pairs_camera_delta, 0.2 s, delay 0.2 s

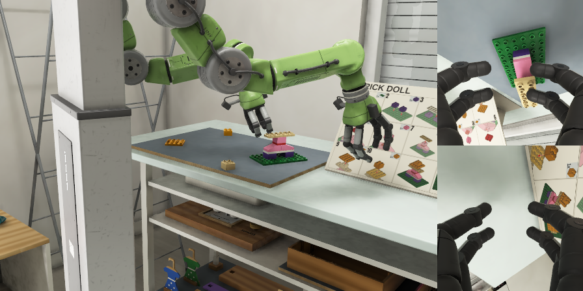R 390 12 1155, 36 86 37, 82 -48 32, 44, tips 18 -30 147, 18 30 146, -18 30 146, -18 -30 146. L 133 -37 1395, 31 90 30, -14 -27 95, 42, tips 18 29 131, 18 -29 130, -18 -29 130, -18 29 131. Base. Camera 416, 2 -97 -25

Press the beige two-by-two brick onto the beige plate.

R: position x=+0 y=+0 z=+0 rotation rx=-0.1 ry=+0.0 rz=+0.0 grip=+1 thumb thumb_x=+0 thumb_y=+0 thumb_z=+0 index index_x=+0 index_y=+0 index_z=+0 middle middle_x=+0 middle_y=+0 middle_z=+0 ring ring_x=+0 ring_y=+0 ring_z=+0 | L: position x=-86 y=+46 z=-44 rotation rx=+2.6 ry=+19.3 rz=+12.6 grip=-1 thumb thumb_x=+0 thumb_y=+0 thumb_z=-1 index index_x=+0 index_y=+1 index_z=+0 middle middle_x=+0 middle_y=+1 middle_z=+0 ring ring_x=+0 ring_y=+0 ring_z=+0 | base forward=+0 left=+0 turn_left=+0.0
